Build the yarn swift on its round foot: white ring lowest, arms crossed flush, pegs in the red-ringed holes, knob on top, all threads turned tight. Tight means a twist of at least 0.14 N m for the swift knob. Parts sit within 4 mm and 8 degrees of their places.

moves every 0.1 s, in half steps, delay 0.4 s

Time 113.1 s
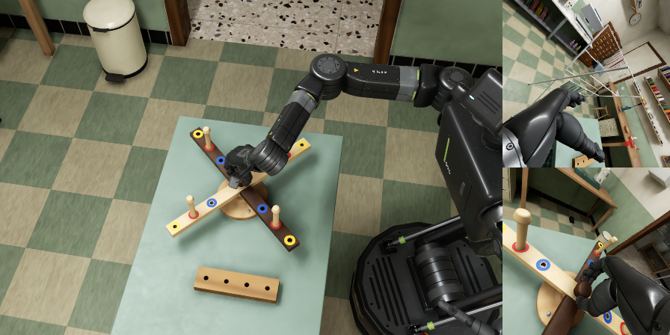C557 R480839463500600499436501577027t515524624i524566625m506567625r490541557l478541551e540793511 L577773331405506532528466590096t515512623i521394624m504394625r487393622l472396602e655833319

R501500502500402500500t500496500i500504500m500504500e519496584
R501500502500394500500t500497500i500503500
R501498502500392500500t500499500i500504500m500503500r499499504l501499503
R503500501500392500500l501499504
R503500501500394500500r499501505l500500502e523510554
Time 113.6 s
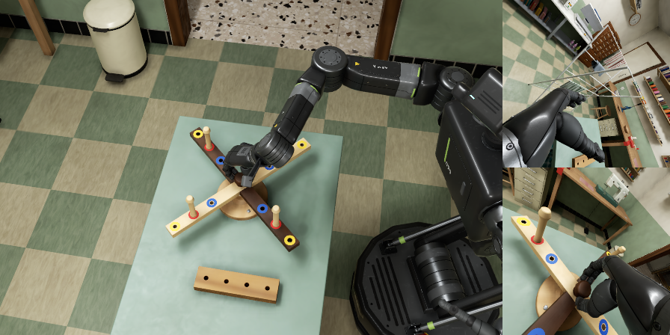C557 R480839463500600500412500547033t515521624i524569625m506570625r491541557l478540552e541792518 L577773332405506532528466590096t515512623i521394624m504394625r487393622l472396602e655833319

R501498502497400499500i499501500r500500505l500500502
R499498503497406499500l500499502
R499498503497412499500r500499503l501499503
R501500502500412500500
R501498502500410500500
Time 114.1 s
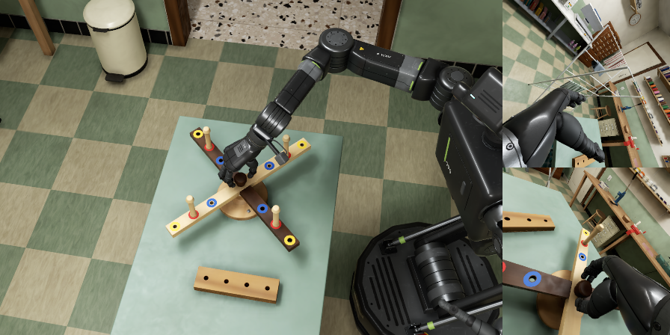C557 R480839462500600501411501455039t515520624i524574625m506573625r490541562l478539555e547794537 L577773332405506532528466590096t515512623i521394624m504394625r487393622l472396602e655833320

R501498502500404500500l500501501
R501500502500400500500t500501500i500498500m500498500
R503500501500408500500t500505500i500495500m500495500
R503498501500424500500
R503496501500452500500i500495500m500495500
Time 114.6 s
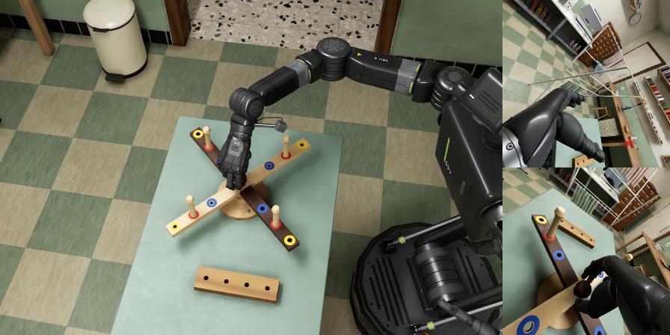C557 R480839463500600500470500404039t515520624i523574625m506574625r490540566l479538559e546800534 L577773332405506532528466590096t515512623i521394624m504394625r487393622l472396602e655833319

R501496502500484500500t500499500i500495500m500495500
R501498504503520501500i500495500m500495500
R501500504503550501500i500495500m500495500e515510577
R501500504501576502500t500503500i500499500m500499500
R499500506499594503500t500510499i499497499m500496498r500500499l500500499
